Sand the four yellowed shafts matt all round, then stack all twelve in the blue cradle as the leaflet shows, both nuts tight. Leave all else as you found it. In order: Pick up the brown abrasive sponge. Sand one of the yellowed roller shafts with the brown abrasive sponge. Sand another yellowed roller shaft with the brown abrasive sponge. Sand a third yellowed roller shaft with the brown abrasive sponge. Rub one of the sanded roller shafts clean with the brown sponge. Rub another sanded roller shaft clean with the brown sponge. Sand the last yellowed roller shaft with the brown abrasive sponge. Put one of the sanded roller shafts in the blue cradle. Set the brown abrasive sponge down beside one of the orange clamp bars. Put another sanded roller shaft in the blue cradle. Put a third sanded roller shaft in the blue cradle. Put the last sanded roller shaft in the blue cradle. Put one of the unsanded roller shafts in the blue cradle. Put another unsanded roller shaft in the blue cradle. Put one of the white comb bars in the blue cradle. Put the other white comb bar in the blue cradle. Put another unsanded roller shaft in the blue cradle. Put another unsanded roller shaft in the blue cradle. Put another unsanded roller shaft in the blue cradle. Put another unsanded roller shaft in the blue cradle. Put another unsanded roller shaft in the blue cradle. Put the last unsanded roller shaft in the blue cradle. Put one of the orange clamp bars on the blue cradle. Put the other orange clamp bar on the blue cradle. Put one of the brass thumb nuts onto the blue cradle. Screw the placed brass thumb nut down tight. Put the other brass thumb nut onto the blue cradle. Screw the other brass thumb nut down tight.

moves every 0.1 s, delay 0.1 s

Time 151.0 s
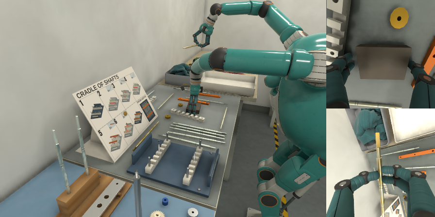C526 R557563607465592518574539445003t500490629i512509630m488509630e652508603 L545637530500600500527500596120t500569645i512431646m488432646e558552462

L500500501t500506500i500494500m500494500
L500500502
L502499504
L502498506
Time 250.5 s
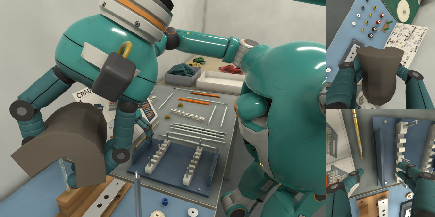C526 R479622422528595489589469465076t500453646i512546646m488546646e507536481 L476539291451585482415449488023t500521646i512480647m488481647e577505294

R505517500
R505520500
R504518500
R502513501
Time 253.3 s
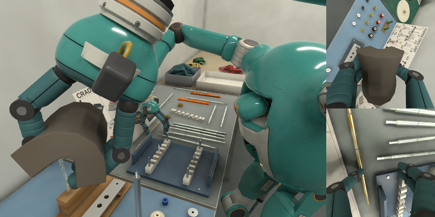C526 R496632457529595488589469465076t500453646i512546646m488546646e517533512 L476539291451585482415449488023t500521646i512480647m488481647e577505294

R502500504
hold
R500500500
hold
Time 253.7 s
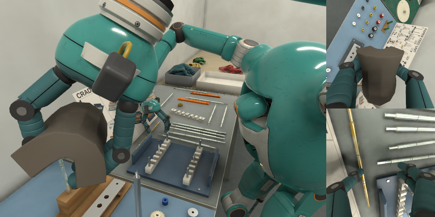C526 R496632458529595489589469465076t500453646i512546646m488546646e518533513 L476539291451585482415449488023t500521646i512480647m488481647e577505294

R500500500500501500500
R498496501501507501500
R496493503502514502500
R494494506503525503500
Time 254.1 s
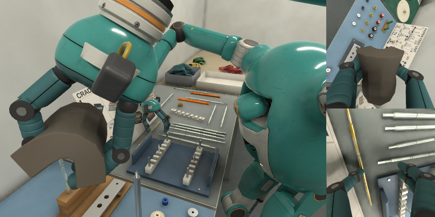C526 R495630459526596487585471456076t500453646i512546646m488546646e519531514 L476539291451585482415449488023t500521646i512480647m488481647e577505294

R493498509504534504500e509489509
R491500509503538504500e510492511
R491500509501539503500e512499516
R491499509499540502500e513497516
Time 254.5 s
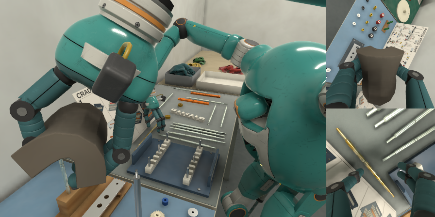C526 R492630462514597482556478421076t500453646i512546646m488546646e522528517 L476539291451585482415449488023t500521646i512480647m488481647e577505294

R491500509498540502500e513500516
R491500509497539502500e513502516
R491501509495539501500
R492501508494536500500e513504515
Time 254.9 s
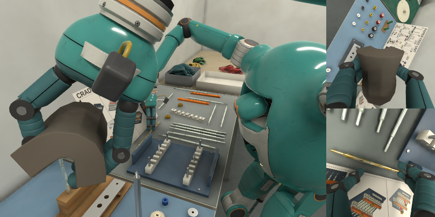C526 R487630465499597476503476403076t500453646i512546646m488546646e528529524 L476539291451585482415449488023t500521646i512480647m488481647e577505294

R493502507494531499500
R496506505496519499500
R499508501498508500500
R503508499
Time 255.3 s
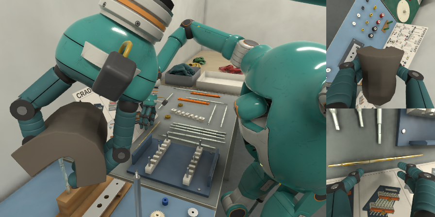C526 R484632468489595471466469411076t500453646i512546646m488546646e531531529 L476539291451585482415449488023t500521646i512480647m488481647e577505294

R507505497
R511502496
R513500495
R513500494e504502504
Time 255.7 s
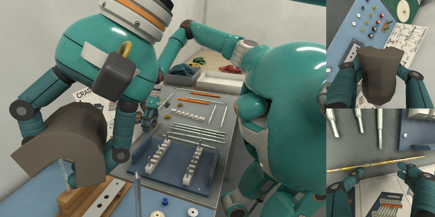C526 R489634466489595471466469411076t500453646i512546646m488546646e531531529 L476539291451585482415449488023t500521646i512480647m488481647e577505294

R512500495e504504505
R510501496
R507501497
R503499498
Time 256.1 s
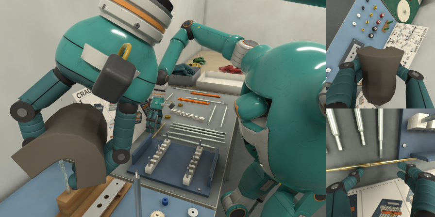C526 R493634464489595471466469411076t500453646i512546646m488546646e532532530 L476539291451585482415449488023t500521646i512480647m488481647e577505294

hold
hold
R500495500
R499490500500499500500
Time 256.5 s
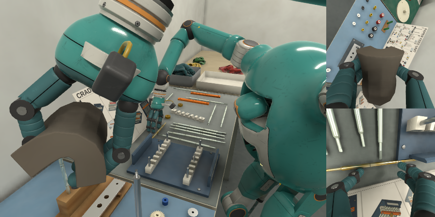C526 R493633464489595471466469411076t500453646i512546646m488546646e533531531 L476539291451585482415449488023t500521646i512480647m488481647e577505294

R497483498501496501500
R495479496502490503500t500503498i500496497m500496497
R492480489505477506500t500509492i500488487m500488487
R490483483507466508500t500512487i500486485m500486485
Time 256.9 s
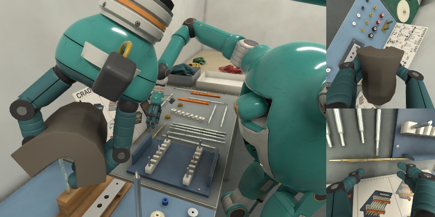C526 R491625462489596473485471405068t500456644i512541643m488541643e533529530 L476539291451585482415449488023t500521646i512480647m488481647e577505294

R488485480508460509500t500512486i500489488m500488488e484493482
R487487480508458509500t500509490i500490494m500490494e484494481
R487487479508457509500t500506495i500490498m500490498e484494480
R488487480508457508500i500489499m500489499
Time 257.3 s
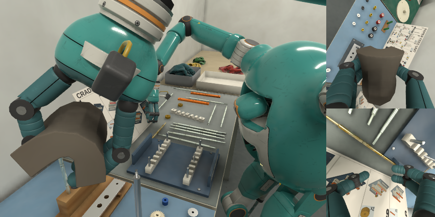C526 R486619454492597478546484413040t500470629i512527631m488527631e527526522 L476539291451585482415449488023t500521646i512480647m488481647e577505294

R488486479508457508500t500504500i500495500m500495500
R489487480507457507500t500505501i500495500m500495500
R489487480507458506500t500507500i500497500m500497500e487496479
R489488482506461506500
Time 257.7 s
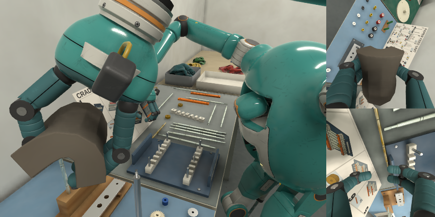C526 R481613445494598483591498458028t500475630i512519631m488519631e521525514 L476539291451585482415449488023t500521646i512480647m488481647e577505294

R492491486504471504500t500504500
R496495492503481502500t500504500
R498498497502491502500t500499500i500499500m500499500
R499499499t500503498i500496498m500496498
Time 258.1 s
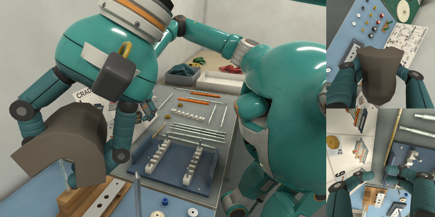C526 R479610441495599486599503487022t500479630i512518631m488518631e518525510 L476539291451585482415449488023t500521646i512480647m488481647e577505294

R500500500500500500500t500501500i500499500m500499500
R500500500t500504499i500497499m500498499
Rt500501501i500502501m500502501
B499499499
B492496490
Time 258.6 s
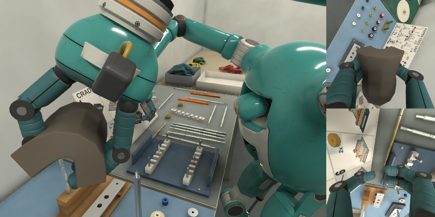C526 R479610441494599486599504488018t500481629i512516630m488516630e518525510 L476539291451585482415449488023t500521646i512480647m488481647e577505294

B479491473
B465485455
B455481443
B451479440
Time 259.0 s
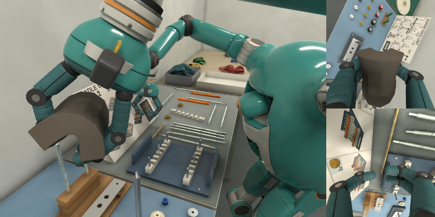C526 R491611460493599487598504478020t500481629i512518631m488518631e542525528 L473540310450585487414449497023t500521646i512480647m488481647e575505307

B455481444
B464485455
B478491471
B492497489
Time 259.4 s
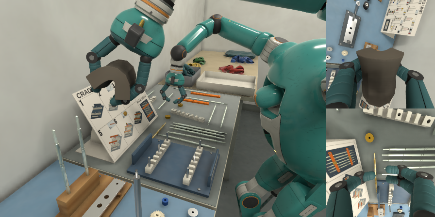C526 R517610488491599487593504463020t500481629i512518631m488518631e573525545 L477538344448585494415449510023t500521646i512480647m488481647e575505322

hold
hold
hold
hold
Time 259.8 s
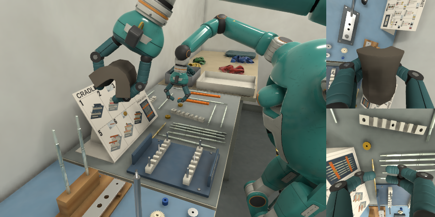C526 R517611489491599488593504463020t500481629i512518631m488518631e573525545 L476539344448585495415449511023t500521646i512480647m488481647e575505322

hold
hold
hold
hold
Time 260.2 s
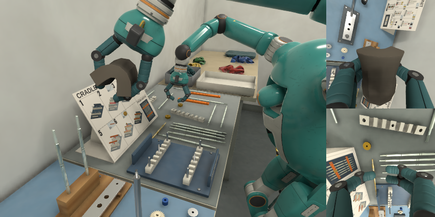C526 R518610489491599488593504463020t500481629i512518631m488518631e573525545 L476539344448585495415449511023t500521646i512480647m488481647e575505322

hold
R495504495501500499500
R488510489502500499500
R479519479504500497500
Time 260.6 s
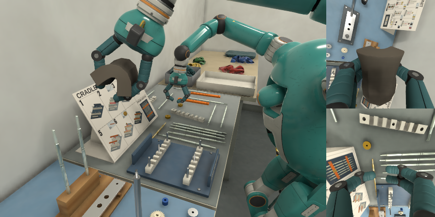C526 R516612487492599489593503463020t500481629i512518631m488518631e572526544 L476539345448585495415449511023t500521646i512480647m488481647e575505322

R471526472505500496500
R467529468506500496500
R468528469506500497500e468524447
R476521476505500498500
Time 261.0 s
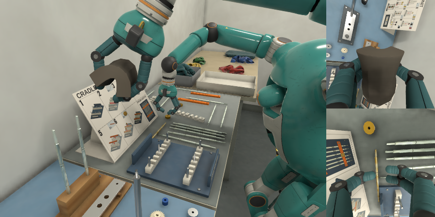C526 R504623475498600496593500463020t500481629i512518631m488518631e559534528 L476539345448585495415449511023t500521646i512480647m488481647e575505322

R485513485503500499500
R493506494
hold
hold
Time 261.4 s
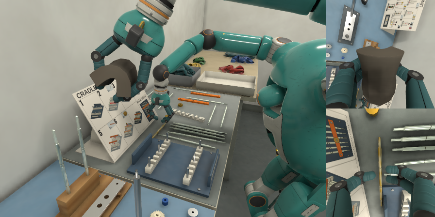C526 R499628470500600500593500463020t500481629i512518631m488518631e552540514 L476539345448585495415449511023t500521646i512480647m488481647e575505322

hold
hold
R500505500502501503500
R500511501503501506500
R500519501504501509500
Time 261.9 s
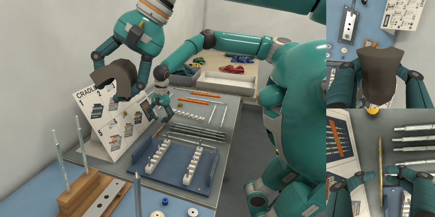C526 R499630470497600501593503462020t500481629i512518631m488518631e552540514 L476539345448585495415449511023t500521646i512480647m488481647e575505322

R500524502504501511500
R500523501503501508500e498504495
R500518501e498506495
R500512500498501496500e498510497
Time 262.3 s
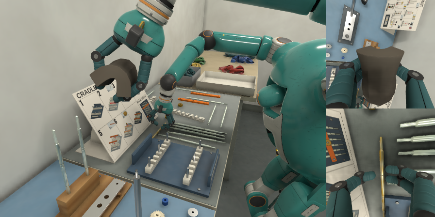C526 R499639471485599506591517461020t500481630i512518631m488518631e552542513 L476539345448585495415449511023t500521646i512480647m488481647e575505322

R502508500496500490500
R502504500496500490500
R501502500496500492500
R501501500498500495500
